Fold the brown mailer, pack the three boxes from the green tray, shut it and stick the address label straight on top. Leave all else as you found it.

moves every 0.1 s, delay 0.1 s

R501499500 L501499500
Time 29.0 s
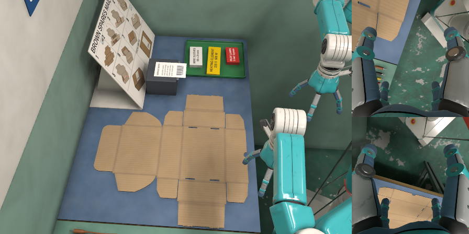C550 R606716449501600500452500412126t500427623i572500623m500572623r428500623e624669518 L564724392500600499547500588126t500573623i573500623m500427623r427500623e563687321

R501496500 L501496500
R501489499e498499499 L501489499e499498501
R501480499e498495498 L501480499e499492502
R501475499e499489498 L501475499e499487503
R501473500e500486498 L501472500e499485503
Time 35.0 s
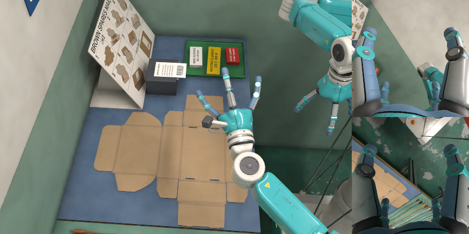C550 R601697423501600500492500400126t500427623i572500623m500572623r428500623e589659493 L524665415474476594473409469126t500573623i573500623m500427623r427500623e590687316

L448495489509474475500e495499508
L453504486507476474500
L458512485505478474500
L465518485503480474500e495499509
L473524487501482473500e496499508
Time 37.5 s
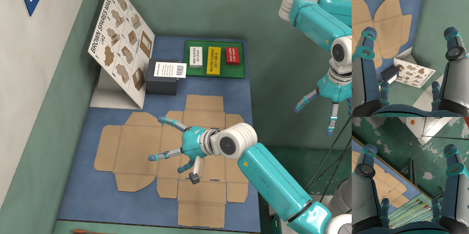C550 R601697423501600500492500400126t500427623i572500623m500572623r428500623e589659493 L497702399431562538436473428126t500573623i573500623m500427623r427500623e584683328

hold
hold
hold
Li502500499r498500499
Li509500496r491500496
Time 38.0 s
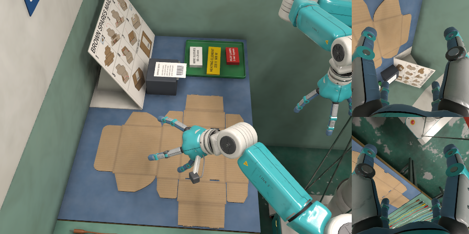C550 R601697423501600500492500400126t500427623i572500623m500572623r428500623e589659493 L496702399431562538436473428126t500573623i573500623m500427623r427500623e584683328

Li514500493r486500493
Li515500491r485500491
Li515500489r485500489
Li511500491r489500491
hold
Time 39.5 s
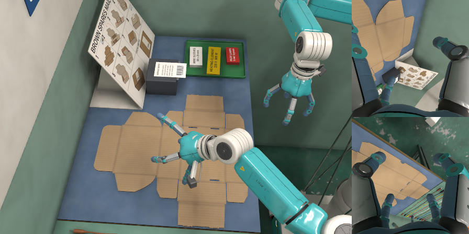C550 R575707434489599491475488404102t500440624i556500624m500556624r444500624e590664510 L495709399431562538436473428088t500553624i597500608m500452624r404500608e584687329

R468512515495507505500t500508500i490500500m500490500r510500500 L498507500t500492500m500511500
R468511515496507505500t500520500i471500498m500471498r529500498 L499507500t500492500m500512500
R468511514496507504500t500505500i495500500m500495500r505500500e502517512 L499507500t500492500m500512500
R467511515496507504500t500494499i511500499m500511499r489500499e502515510 L499507500t500493500m500513500
R467511515496507505500 L498507500t500488500m500513500
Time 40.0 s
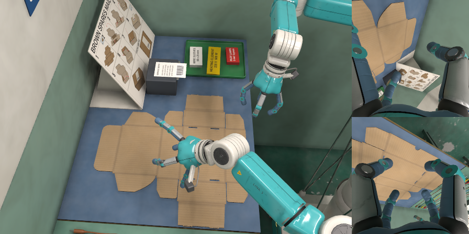C550 R557714443479597485464478409083t500450624i546500624m500546624r454500624e591671518 L494713399431562538436473428060t500542624i597500608m500469624r404500608e584689330

R468511514496507505500i511500499m500511499r489500499 L498507500t500488500m500513500
R468512514496507505500t500498500 L499508500t500487499m500513499
R468511515496507505500 L499507501t500486499m500507499
R468511515496507505500 L499507500t500487499m500506499
R468511515496507505500 L499507500t500489500m500503500
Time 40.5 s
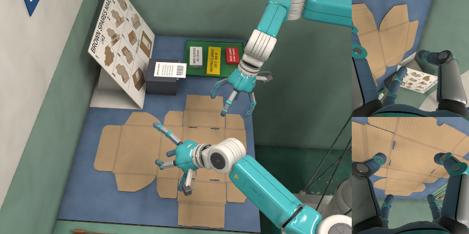C550 R538721451469593481454468417100t500443623i557500623m500557623r443500623e592677522 L492718399431561538436473428025t500522623i597500608m500483623r404500608e584691331

R468511514496507505500 L498508500t500495497i499500501m500512495r500500501
R468511514496507505500 L498507500t500498500i499500500m500501500
R468511514496507505500 L498507500t500496498m500506497
R468511514495507505500 L499507500t500488495i498500502m500514491r504500504
R468512515495507505500 L499507500t500501501i502500498m500499501r500500499
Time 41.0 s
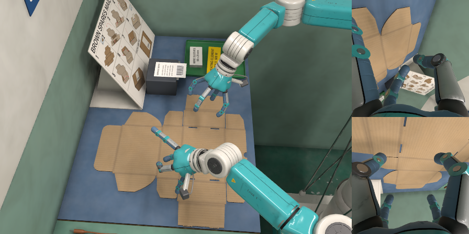C550 R520728458458588479447457427100t500443623i557500623m500557623r443500623e593683522 L491723399431562538436473428005t500512620i593500611m500493619r405500609e584694332

R468512515496507505500 L498507500t500497499i502500498m500505498r501500501
R468511514496507505500 L498507500t500505504i503500497m500489506r498500498
R468511514496507505500 L499507500i503500497
R469511514496507505500 L499507500
R476508511497505504500 L499505500r498500498
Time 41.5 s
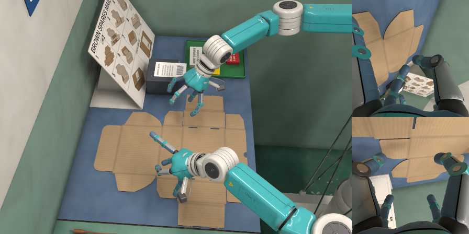C550 R501735466448583478442447438100t500443623i557500623m500557623r443500623e591689515 L490728399431562538436473428014t500514623i593500612m500487623r406500611e584696334

R484505507498504503500 L500503500r498500498
R492501504
L501499500
hold
Lr498500498
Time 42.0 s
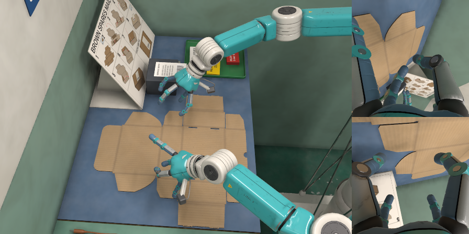C550 R497737468445581479442445441100t500443623i557500623m500557623r443500623e591690512 L489729399431562538436473428015t500515623i593500612m500486623r407500611e584696334

R501499500
hold
R501498500 Lr498500498
R502497500
Lr496500496
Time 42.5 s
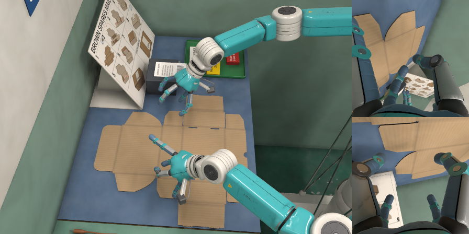C550 R497737468445581479442445440100t500443623i557500623m500557623r443500623e591690513 L489729399431562538436473428015t500515623i593500612m500486623r408500613e584696334

hold
hold
Re499494501
R501498499e498487501
Re498485501
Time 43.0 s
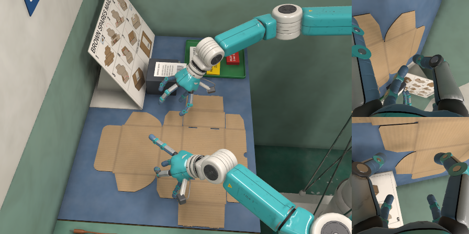C550 R497737469445581479442445441100t500443623i557500623m500557623r443500623e590687513 L489729399431562538436473428015t500515623i593500612m500486623r408500612e584696334

Re498484500
Re499484500
R501498500e499485499
Re498486497
Re499488497
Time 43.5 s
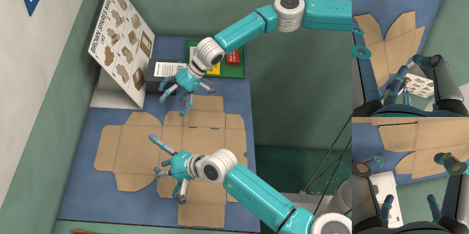C550 R497737468445581479442445441100t500443623i557500623m500557623r443500623e590680513 L489729399431561538436473428015t500515623i593500612m500486623r408500612e584696334

hold
hold
hold
R501515505 L499513505
R502530509500501500500 L497526509500501500500
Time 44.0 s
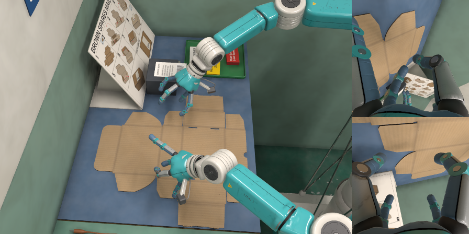C550 R497739469445581479442445440100t500443623i557500623m500557623r443500623e589679512 L489731400431561538436473428015t500515623i593500612m500486623r408500612e584697336

R501530508 L498527508
R500519503 L500518502
R501510500500500500500 L501511499
R502505499 L501505500
R502503499 L502503502i505500496
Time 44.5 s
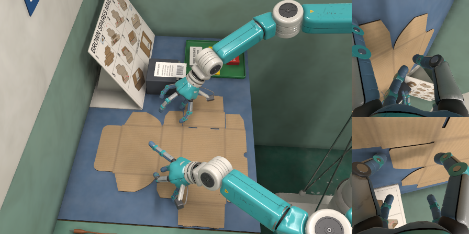C550 R497749471445581479441445441099t500444623i557500623m500557623r443500623e590685511 L488741402431562538436472429015t500515623i593500611m500486623r408500612e584701339

R503502497 L503503502
R504502496 L507502504i505500495
R506501497t500498500 L511502505
R512501498 L515502504i505500495
R518501501t500496500e503489518 L519502503i506500494
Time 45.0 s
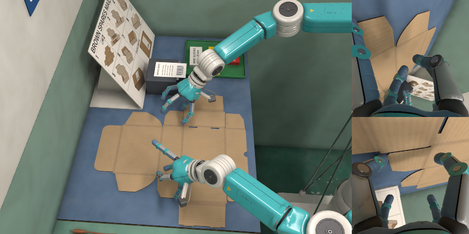C550 R500750470445581479441445441097t500446623i557500623m500557623r443500623e590684514 L492741403431562538435472429015t500515623i593500612m500486623r408500612e585702337

R527500502t500495500 L528501502i507500493
R536500502t500493499 L536501502i506500494
R542501500t500493499 L542501500i506500493
R544501499t500493499 L544501498i507500493
R543501497t500493499 L542501497i507500492
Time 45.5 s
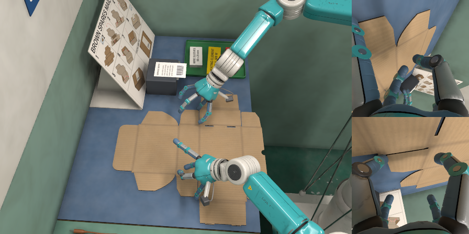C550 R518749471445581479441445441097t500446623i557500623m500557623r443500623e595676528 L510741404431562538435472429015t500515623i592500612m500486623r408500612e591708326

R539501497t500492499 L539500497i508500492
R530501498e507497513 L530500497i508500491
R521502499t500493500 L520501498i507500491
R512502500 L511501499i508500490
Li508500490
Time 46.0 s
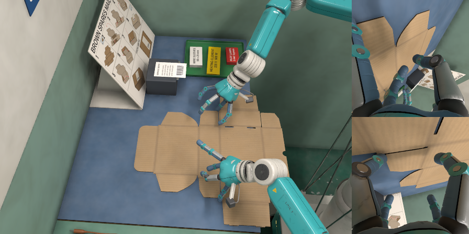C550 R531749470445581479441445441098t500445623i557500623m500557623r443500623e598675534 L523741403431562539435472429015t500515623i595500610m500486623r408500612e596710319

Rt500492499 Li508500490
L502501499i508500490
R502500500500500500500t500499499i495500500m500495500r505500500 L502500499i509500489
R502492500502499500500t500509500i487500500m500487500r513500500 L500493498i509500488
R504483499505496501500t500511500 L497486495i509500488
R514485490513488504500t500510500i488500500m500488500r512500500 L493488488497502496500i503500496
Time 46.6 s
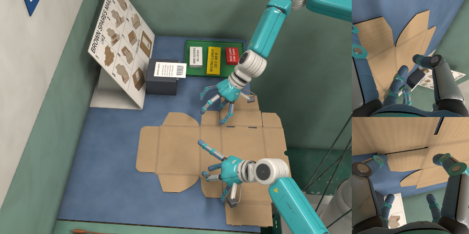C550 R531749470445581480442446440092t500446623i552500623m500552623r448500623e598674534 L523741403432562539435473429015t500515623i599500606m500486623r408500612e596710319

R526495480521481506500t500506500i488500500m500488500r512500500 L491498481494506491500i498500502
R530500475525479507500t500504500i488500500m500488500r512500500 L489505477492508489500i497500504
R531501475525479507500t500505500i488500500m500488500r512500500e487487471 L489508475491509488500i498500502
R532502476525478507500t500511500i495500500m500495500r505500500e488486466 L490509474490509488500i498500502
R531502476525478507500t500512500i495500500m500495500r505500500 L489509474490509488500
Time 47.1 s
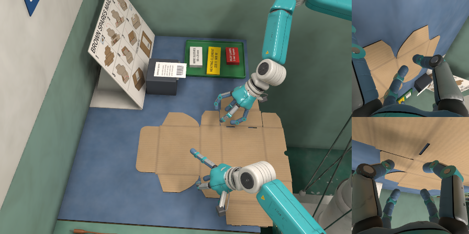C550 R545746459441580493476474407060t500459623i533500623m500533623r467500623e592665521 L518741391448578537423477441015t500515623i598500607m500486623r408500612e592697316

R531502476525478507500t500503499i496500499m500496499r504500499 L489510475491509487500r498500498
R532501476525479507500t500510497i480500494m500480494r520500494 L489509475491510487500
R532501476525479507500t500504499i496500499m500496499r504500499 L490510475490510487500
R532502476525478507500t500514496i486500495m500486495r514500495 L489510474490509488500r498500498
R532502476525478507500t500499502i508500503m500508503r492500503e500494446 L488510475491509488500
